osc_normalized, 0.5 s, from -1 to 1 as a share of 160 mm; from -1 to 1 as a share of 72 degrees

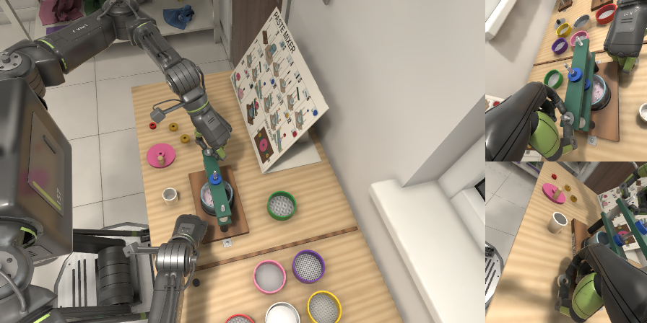R 322 -100 21, 1 2 -100, 35 94 2, 9, tips 17 29 107, 18 62 108, 6 45 65, -10 42 58, -22 41 52. L 428 79 136, -8 7 -99, -58 81 10, 9, tips 17 -29 107, 18 -62 108, 6 -45 64, -10 -42 57, -22 -41 52. Base. Camera 366 -435 916, 15 51 -85, 97 -26 2

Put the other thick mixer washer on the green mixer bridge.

[0.011, -0.083, 0.166, 0.001, 0.002, -0.021, 1.00, 0.000, 0.000, 0.000, 0.000, 0.000, 0.000, 0.000, 0.000, 0.000, 0.000, 0.000, 0.000, 0.000, 0.000, 0.000, 0.000, 0.000, 0.000, 0.000, 0.000, 0.000, 0.80, -0.002, 0.022, 0.010, -0.004, -0.035, 0.013, 0.000, 0.000, 0.000, 0.000, 0.000, 0.000, 0.000, 0.000, 0.000, 0.000, 0.000, 0.000]
